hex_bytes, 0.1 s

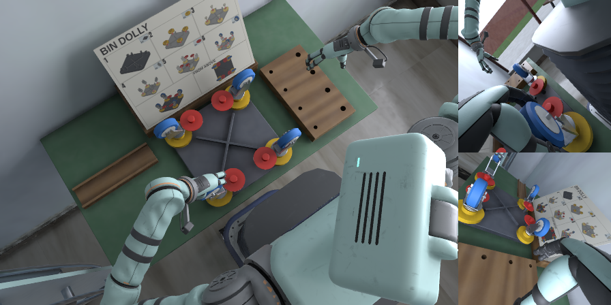R 285 902 509, 0 100 0, -100 0 1, 81, tips 13 -11 103, 21 89 104, 6 89 105. L -50 917 149, 0 100 1, -81 0 -58, 68, tips 13 0 105, 20 -80 105, 6 -81 105. Base. Camera 1089, 0 96 26, 100 0 0

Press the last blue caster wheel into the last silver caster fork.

80080080080080080000F80080080080080080080080080080080286A800800800568800800800800800800800800800800800800
